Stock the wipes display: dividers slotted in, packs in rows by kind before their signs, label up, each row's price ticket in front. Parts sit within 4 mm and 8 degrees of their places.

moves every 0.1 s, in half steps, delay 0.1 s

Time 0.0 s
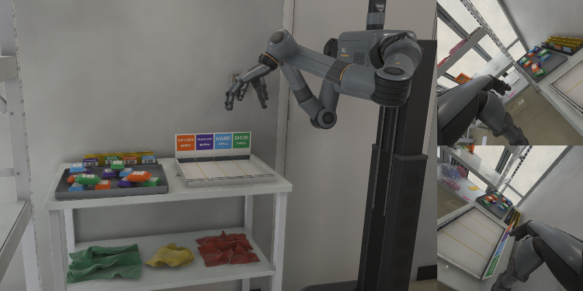C514 R541550689500600500402500481096t517487622i529606624m506607625r482607621e615570679 L523541575500600500598500519096t517513622i529394623m506393625r482393621e616521523

hold
B500500502
B499500509
B499500519
B498500529
R501498496 L503500497 B498500538
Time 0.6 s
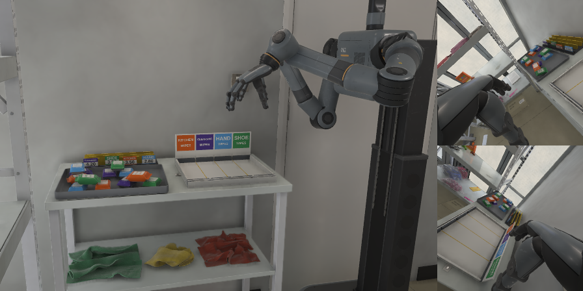C514 R540550687500600500402500478096t517487622i529606624m506607625r482607621e615570678 L525541572500600500598500521096t517513622i529394623m506393625r482393621e619521523

L504500495 B497500545
B497500553
B496500559
R500500500 B496500565
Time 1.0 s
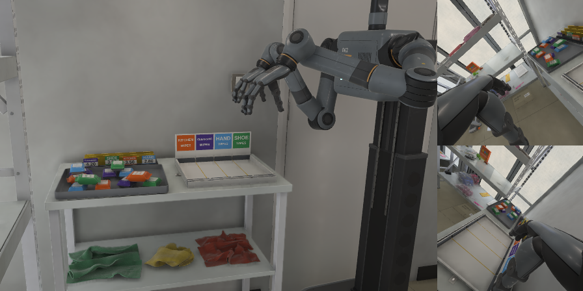C514 R536550671500600500406500466096t517487622i529606624m506607625r482607621e611569672 L537542555500600500594500534096t517513622i529394623m506393625r482393621e636521519

B496500571
L501500498 B495500576
R501500498 B495500579
B495500581
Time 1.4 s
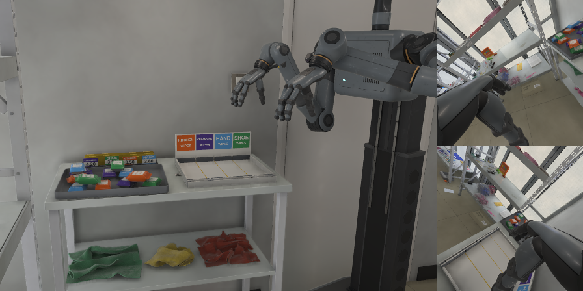C514 R535550642500600500417500445096t517487622i529606624m506607625r482607621e608569660 L563542530500600500584500555096t517513622i529394623m506393625r482393621e672521518

B495500583
L502498501 B495500584
B495500583
B495500582
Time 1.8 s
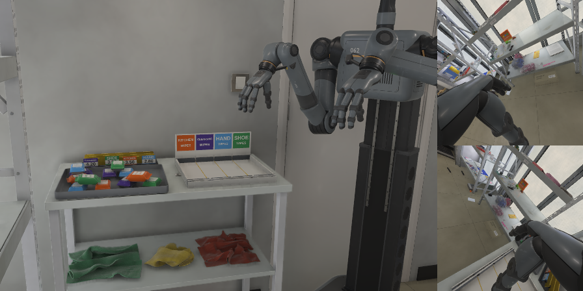C514 R541550613500600500433500426096t517487622i529606624m506607625r482607621e607569648 L596541511500600500568500574096t517513622i529394623m506393625r482393621e704521526

B494500579
B495500575
B495500570
B496500565
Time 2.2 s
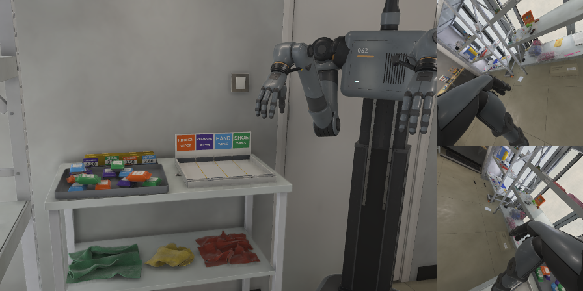C514 R552550590500600500449500414096t517487622i529606624m506607625r482607621e609569639 L626541501500600500551500586096t517513622i529394623m506393625r482393621e725521536

L497500500 B496500558
R499500502 L497500500 B497500550
L497500500 B497500542
B498500535
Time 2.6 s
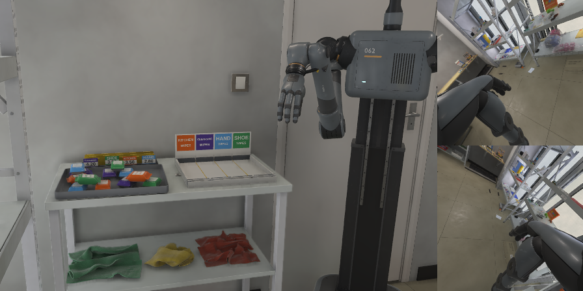C514 R564550573500600500465500406096t517487622i529606624m506607625r482607621e612569631 L653541498499600500535500594096t517513622i529394623m506393625r482393621e745521550

B498500526
R497500500 L497500500 B499500516
R496500502 L496500499 B499500507
B502500500
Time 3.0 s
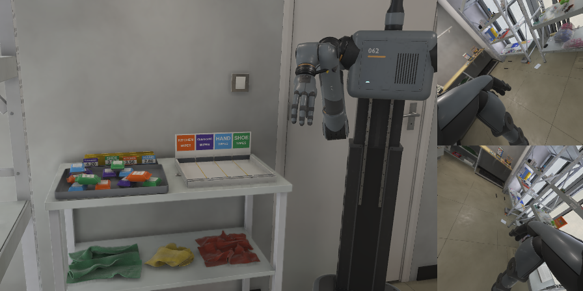C514 R571550565500600500473500404096t517487622i529606623m506607625r482607621e613569627 L666541499499600500527500596096t517513622i529394623m506393625r482393621e753521558

L497500500 B507500495
B513500490
B519500485
R500502494 B526499481
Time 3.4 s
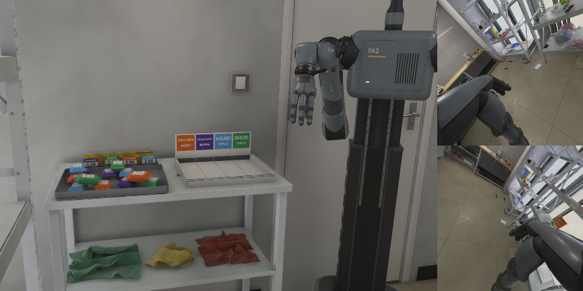C514 R569549564500600500472500404096t517487622i529606624m506607625r482607621e612570624 L663541496500600500528501596096t517513622i529394623m506393625r482393621e749521551

B531499477
R497502497 B536499475
L496500499 B541499473
B547498469
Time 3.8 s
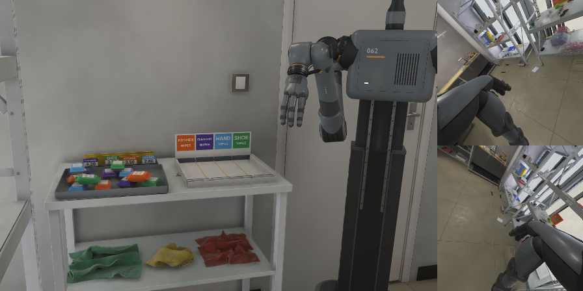C514 R561550557500600500466500406096t517487622i529606623m506607625r482607621e607570616 L650541484500600500534500594096t517513622i529394623m506393625r482393621e741521537

B551498466
R497502497 B555498465
B559498463
B562497460
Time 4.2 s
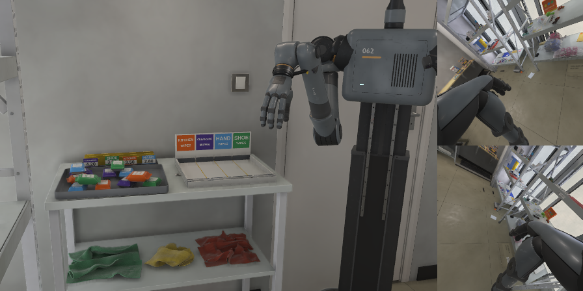C514 R545550548500600500457500410096t517487622i529606623m506607625r482607621e598570602 L627541466500600500543500590096t517513622i529394623m506393625r482393621e723521509

L497500500 B565497458
B568497457
B570497456
B571497454
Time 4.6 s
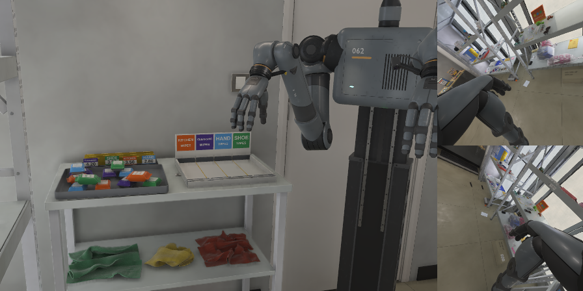C514 R524550538500600500446500416096t517487622i529606623m506607625r482607621e583570584 L595541446500600500554500584096t517513622i529394623m506393625r482393621e695521477

B572497454
B573497454
B573496453
B572496453
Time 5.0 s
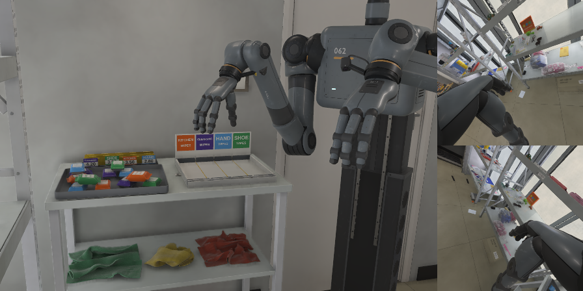C514 R496550528500600500433500425096t517487622i529606623m506607625r482607621e559570563 L551541427500600500567500574096t517513622i529394623m506393625r482393621e650521437

R497500503 B571496455
B569497458
B567497458
B565497459
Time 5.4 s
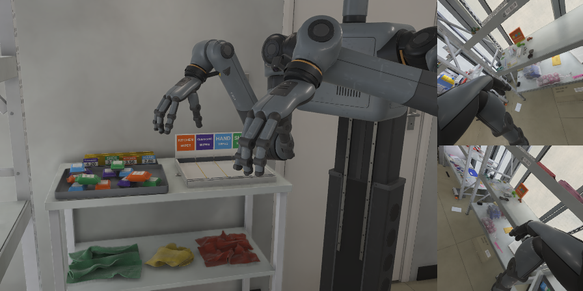C514 R473550524500600500425500434096t517487622i529606624m506607625r482607621e543570553 L516542417500600500576500566096t517513622i529394623m506393625r482393621e621521418

B562497460
B559497463
B555498466
B551498469
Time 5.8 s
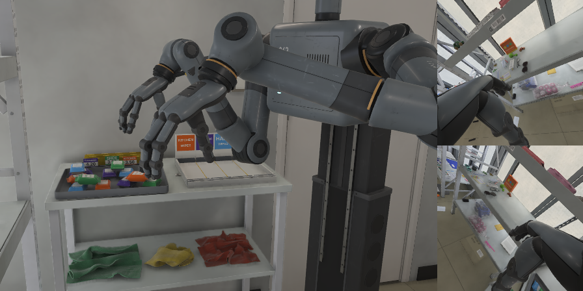C514 R448550524500600500416500445096t517487622i529606624m506607625r482607621e519570541 L475542411500600500584500554096t517513622i529394623m506393625r482393621e576521397

B546498471
R504498501 B541498473
B536499478
B531499483
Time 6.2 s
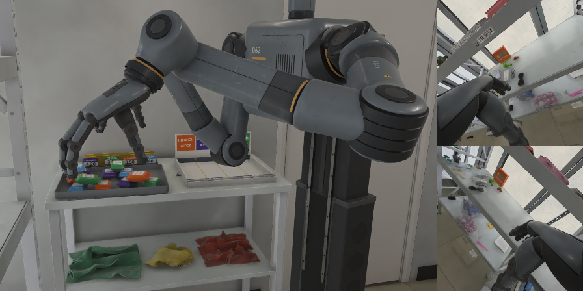C514 R434550525500600500412500452096t517487622i529606623m506607625r482607621e508570538 L451542410500600500588500548096t517513622i529394623m506393625r482393621e554521389

R503498500 L506498500 B525499486
B519499489
B513499493
B507499496
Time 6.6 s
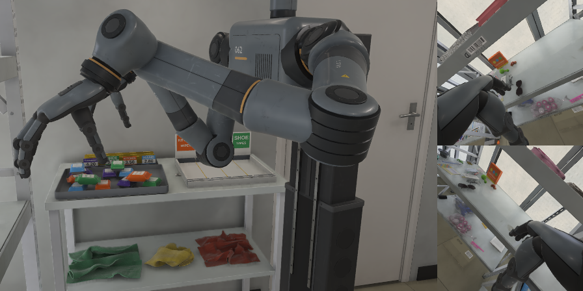C514 R424550525500600500410500456096t517487622i529606623m506607625r482607621e499569535 L436542410500600500590500543096t517513622i529394623m506393625r482393621e539521384

B502499497
B500499494
B501499487
B501499480
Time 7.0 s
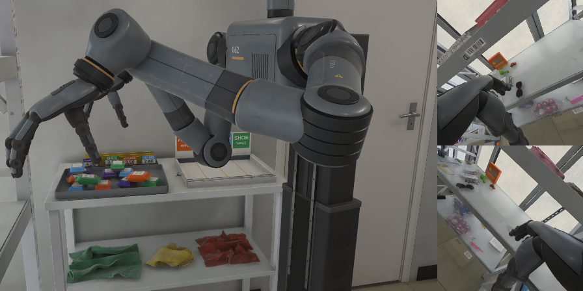C514 R423550525500600500410500457096t517487622i529606623m506607625r482607621e497569534 L434541410500600500590500543096t517513622i529394623m506393625r482393621e536521383

B502499475
L496502502 B502499470
R500500503 L497500503 B503499465
B503499461
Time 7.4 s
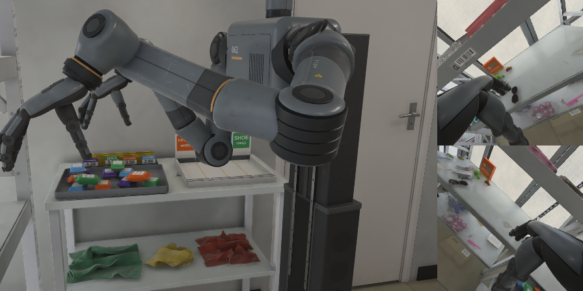C514 R423550535500600500406500465096t517487622i529606623m506607625r482607621e499570539 L425542420500600500594500535096t517513622i529394623m506393625r482393621e523521385

R502500501 B503499457
B503499452
B504499447
B505499442
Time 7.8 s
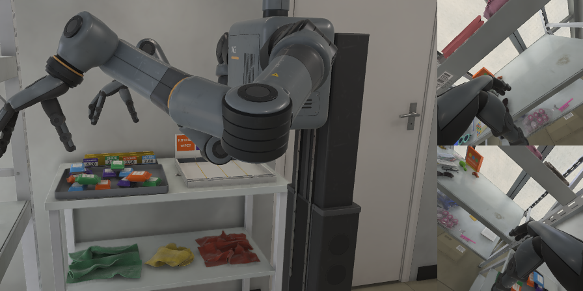C514 R427550552500600500403500478096t517487622i529606623m506607625r482607621e502570545 L413541437500600500598500522096t517513622i529394623m506393625r482393621e503521389

R500500503 B505499439
L500500503 B504499435
B504499431
B505499427
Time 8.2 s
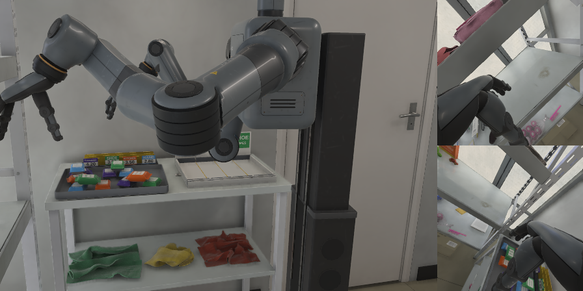C514 R433550570500600500400500494096t517487622i529606623m506607625r482607621e506570550 L401542459500600500600500506096t517513622i529394623m506393625r482393621e485521396

B506499424
Re498498493 B506499422
L499500502 B506499420
B506498418
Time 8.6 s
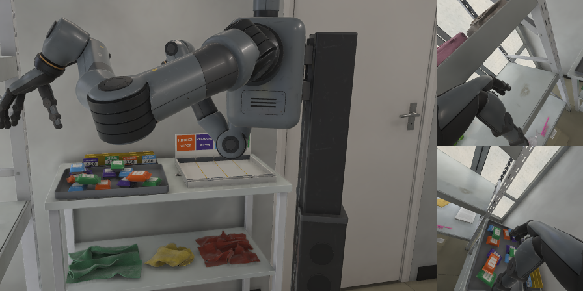C514 R448550594500600500401500517096t517487622i529606623m506607625r482607621e513569557 L391541493500600500599500483096t517513622i529394623m506393625r482393621e458521412

L502498501 B505498416
B505498415
B506498414
R502500501 B506498414
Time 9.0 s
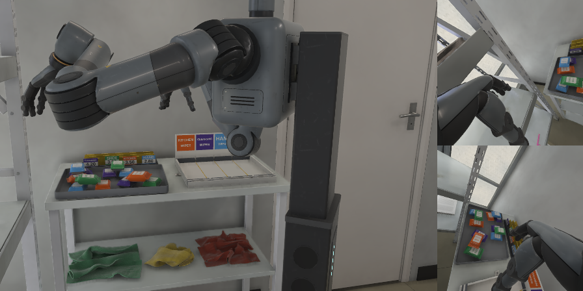C514 R469550615500600500409500541096t517487622i529606623m506607625r482607621e523569563 L389541532500600500591500459096t517513622i529394623m506393625r482393621e434521437

B506498415
B506498416
B506498415
B505498417
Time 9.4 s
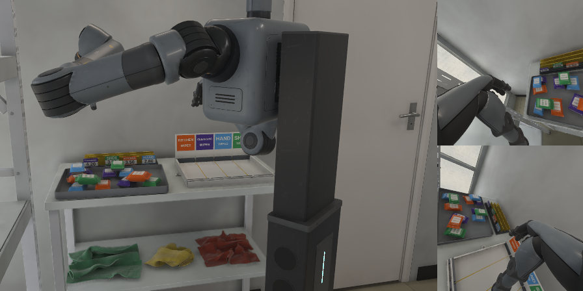C514 R496550631500600500423500563096t517487622i529606623m506607625r482607621e535569567 L397541572500600500577500436096t517513622i529394623m506393625r482393621e416521469

B505498419
B505498421
B505497423
B504497426
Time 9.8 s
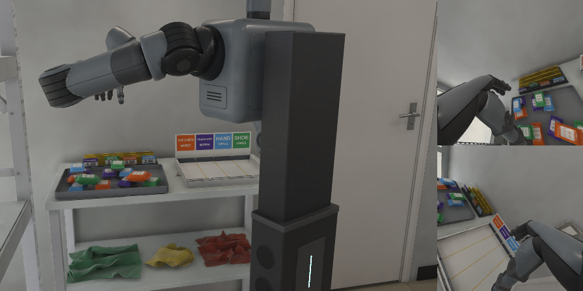C514 R525550639500600500440500580096t517487622i529606623m506607625r482607621e546569567 L414541606500600500559500419096t517513622i529394623m506393625r482393621e407521501

B504497429
B503497432
B503497435
L500500497 B503497439
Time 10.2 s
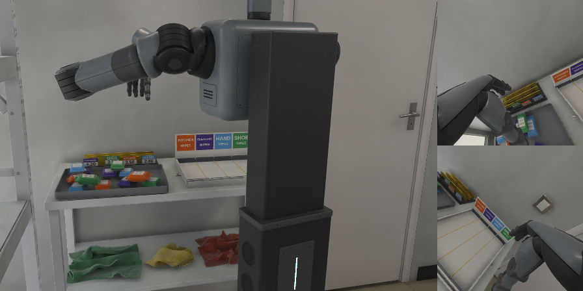C514 R553550640500600500461500592096t517487622i529606623m506607625r482607621e558569565 L438541635500600500538500408096t517513622i529394623m506393625r482393621e406521537

B503497443
B502497448
R498500499 B502497453
B502497458
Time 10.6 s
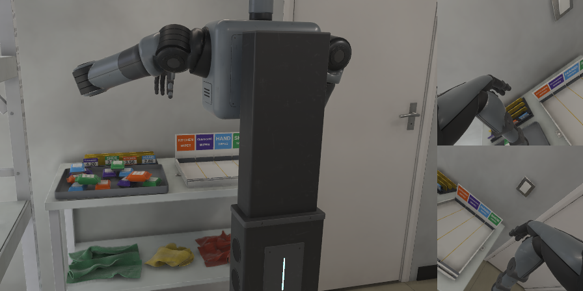C514 R571550637500600500475500597096t517487622i529606623m506607625r482607621e564569562 L456542648500600500524500403096t517513622i529394623m506393625r482393621e409521554

R498498499 L498498499 B502497463
B501497469
L498500499 B501497474
B501497480
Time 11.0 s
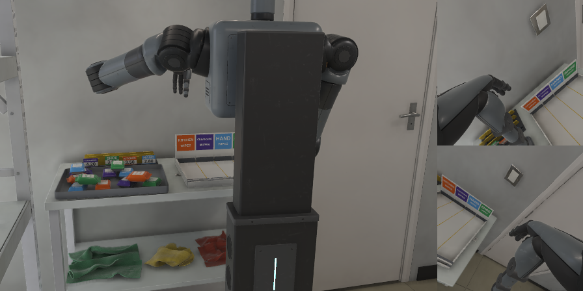C514 R584550633500600500486500599096t517487622i529606623m506607625r482607621e568569559 L471541657500600500513500401096t517513622i529394623m506393625r482393621e414521568

R498500499 L498500499 B501497485
R497500500 L497500500 B500497492
hold
hold
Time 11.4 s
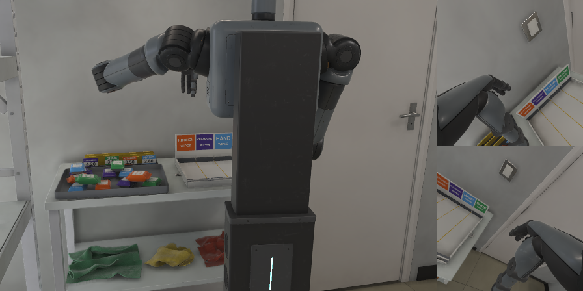C514 R589550631500600500491500600096t517487622i529606623m506607625r482607621e570569558 L477542660500600500509500400096t517513622i529394623m506393625r482393621e416521573

hold
hold
hold
R500504500 L500504500 B500500500
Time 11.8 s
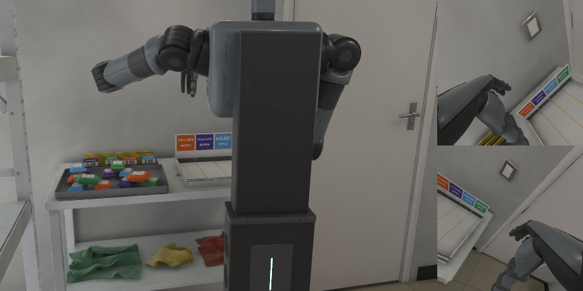C514 R588550631500600500491500600096t517487622i529606623m506607625r482607621e570569558 L477541660500600500509500400096t517513622i529394623m506393625r482393621e416521573

R500514500e500516500 L500514500e500516500
R500530500e500532503 L500530500e500532500
R500542500e500542500 L500542500e500542500
R500544500e500542497 L500544500e500542500
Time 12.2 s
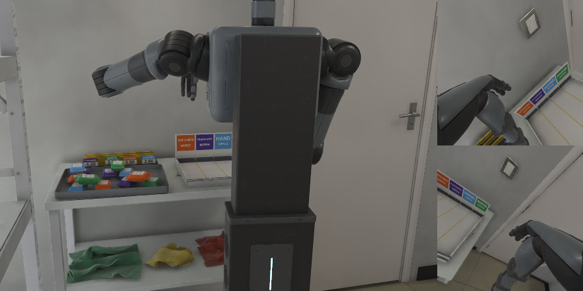C514 R588554631500600500491500600096t517487622i529606623m506607625r482607621e570573557 L477546660500600500509500400096t517513622i529394623m506393625r482393621e416524573

R500534500e500538503 L500536500e500538500
R500518500e500522506 L500518500
hold
hold
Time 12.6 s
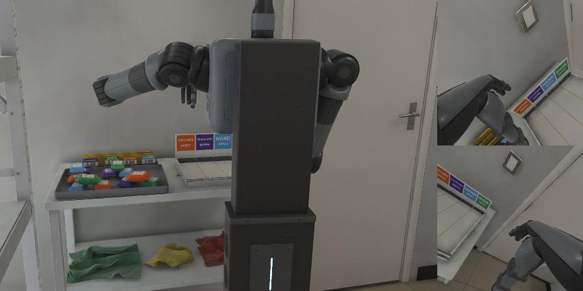C514 R588560631500600500491500600096t517487622i529606623m506607625r482607621e570580558 L477552660500600500509500400096t517513622i529394623m506393625r482393621e416532573

R501500498
L501500498
hold
L500500500
Lr501516502
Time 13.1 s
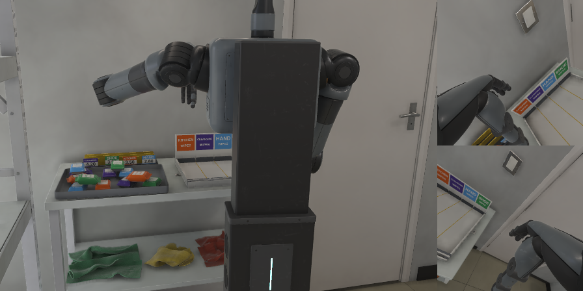C514 R588560631500600500491500600096t517487622i529606623m506607625r482607621e570580558 L477552660500600500509500400096t517513622i529394623m506393625r482393621e416532573

Lr504543493
Lr505562466
Lr503548449
Lr501524458
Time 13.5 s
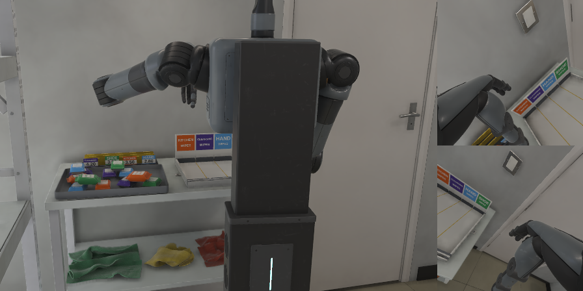C514 R588560631500600500491500600096t517487622i529606623m506607625r482607621e570580558 L477552660500600500509500400096t517513622i529394623m506393625r487449602e416532573

hold
Lr500501493
Lt500499501i500501501m500502500r500499495
R511500499 L486508504t500493502i499507501m500507500
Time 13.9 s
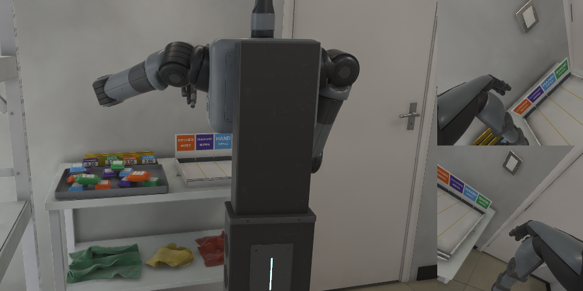C514 R588560631500600500491500600096t517487622i529606623m506607625r482607621e570580558 L477552660500600500509500400096t517513622i529394623m506393625r487461570e416532573

R526500501 L468518507t500489502i499511501m500512500
R538498501e528502511 L444534513502498501500t500490501i499514500m500512500r500500499
R543500503e546506508 L425544517503498500500t500489500i499512500m500512500
R538500501e546506502 L415552519503496500500t500490500i499512500m500512500
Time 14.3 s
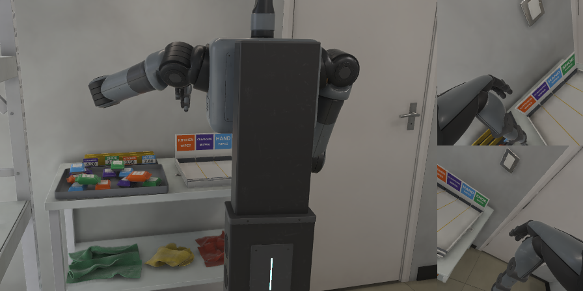C514 R594560631500600500491500600096t517487622i529606623m506607625r482607621e573580559 L468557662500600501510501400079t517502624i528408625m506406625r487460567e414532570

R528500501e534504500 L412552519506494500500t500489500i499513500m500512500
Re518502500 L411552518507494501500t500488500i499512500m500512500
R503500500 L409554519506494502500t500489500i499512500m500512500
R500500500 L409554519506494502500t500490500i499512500m500512500
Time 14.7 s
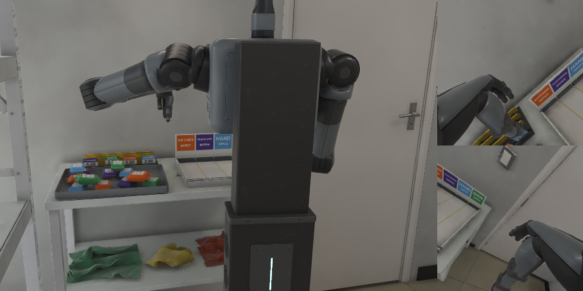C514 R599560631500600500491500600096t517487622i529606623m506607625r482607621e580581560 L446570667500600505514505401047t517487624i526425625m506422625r487460567e409534559

L411552521507494501500t500490500i499512500m500512500
L412552519507494501500t500490500i500505500m500511500
L413552518507492501500t500490500i500505500m500505500
L412554519506492502500t500498500i500502500e502508494
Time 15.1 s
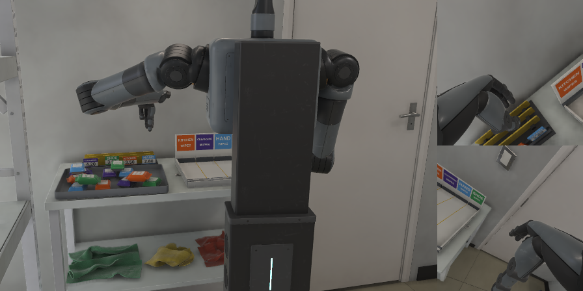C514 R599560631500600500491500600096t517487622i529606623m506607625r482607621e580581560 L429580671499600509518509402026t517477624i525435625m506435625r487460567e409535556

L411552521506494502500t501488497i499509498m500507498r500500498
L411552521506494502500t500497500i500501500m500502500r500501500
L413554518506494502500t500492498i500503499m500504499r500500499
L425552517504496501500t501482494i499508497m500508496r500500498
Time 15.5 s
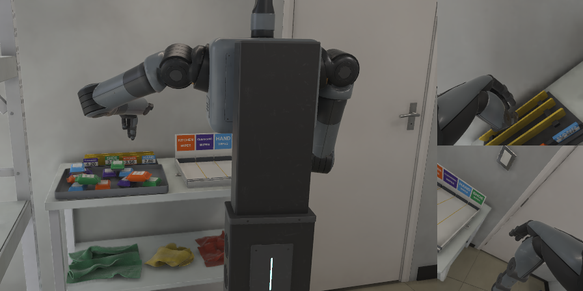C514 R599560631500600500491500600096t517487622i529606623m506607625r482607621e580581559 L410592676497599512522513403013t517469623i525440624m506439624r487460566e410537556

L439548513504498501500t500501500i500499500m500499500r500500501
L461538509t499505502i500496501
L480530504m500494503r500500502
L493516502i500497501
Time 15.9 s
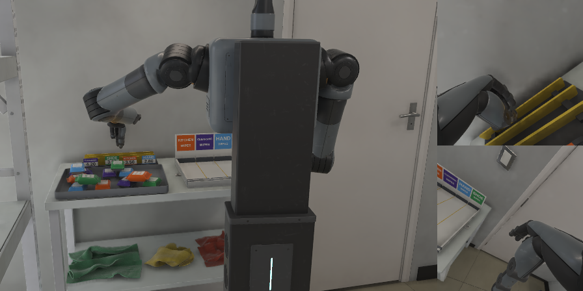C514 R599560631500600500491500600096t517487622i529606623m506607625r482607621e580581559 L399601678497599515523515404011t517466623i525439624m506439624r487460567e413541559

L499506502
hold
hold
hold
L497510513
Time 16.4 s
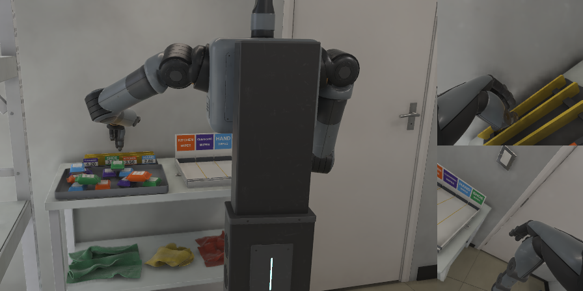C514 R599560631500600500491500600096t517487622i529606623m506607625r482607621e580581559 L398603679496599515523515404015t516469624i525437625m506438625r487460567e414542560

L492524525498500499500
L492530525
L494530516
L498528506
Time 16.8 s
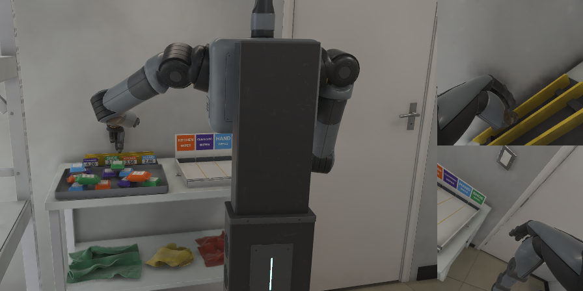C514 R599560631500600500491500600096t517487622i529606623m506607625r482607621e580581559 L397607683497599514524514404015t516469624i525437625m506438625r487460567e417543566

L500522500
L500514497
L500504500
hold
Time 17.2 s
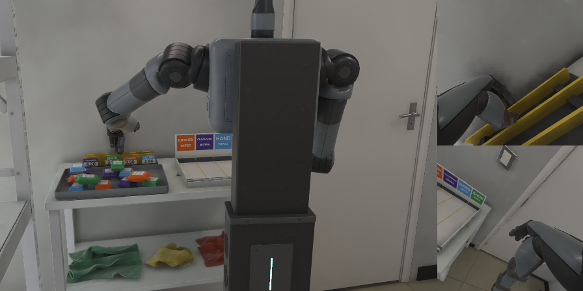C514 R599560631500600500491500600096t517487622i529606623m506607625r482607621e580581559 L397612683497599514523514404015t516469624i525437625m506438625r487460567e419545568

hold
hold
Lt500497500i500502500m500503500
Lt500494500i500505500m500505500
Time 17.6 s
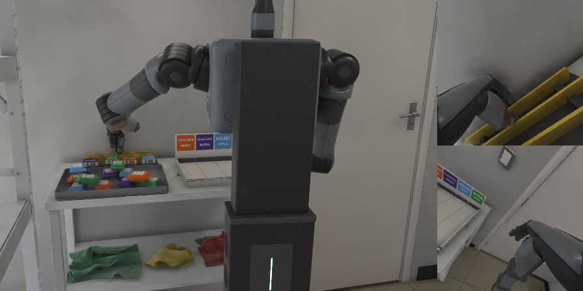C514 R599560631500600500491500600096t517487622i529606623m506607625r482607621e580581559 L397612684497599514524514404015t516469624i525437625m506438625r487460567e420545568

Lm500505500
Lt500495500i500505500m500505500
Lt500496500i500505500m500505500
Lt500496500i500505500m500506500
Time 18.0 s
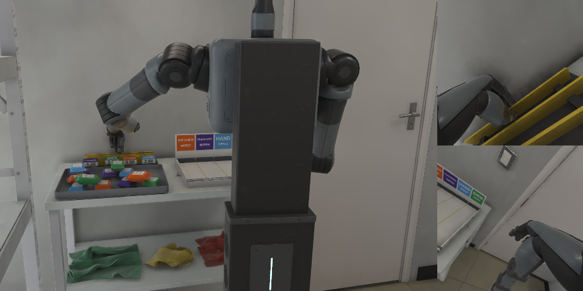C514 R599560631500600500491500600096t517487622i529606623m506607625r482607621e580581559 L397612684497599514524514404003t517463624i524443625m506443625r487460567e420545568

Lt500499500m500501500
Lt501491497i500504498m500504497r500500499
Lt503482493i499507497m500508495r500500497
Lt503476489i499510495m500511493
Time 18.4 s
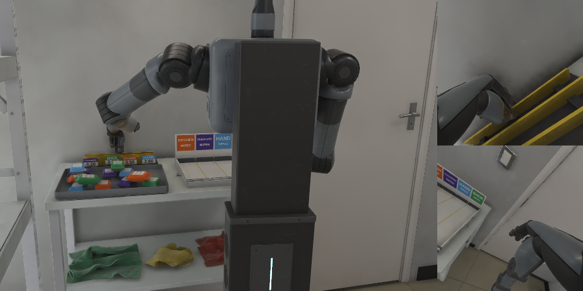C514 R599560631500600500491500600096t517487622i529606623m506607625r482607621e580581559 L397612683497599514524514404000t516462624i524445625m506445625r487460566e420545568

L500496500t503478490m500511494r500500497
L500480500t503478490i499512495m500512494r500500497
L503460497t503478491r500500497
L513440485500504500500r500500497
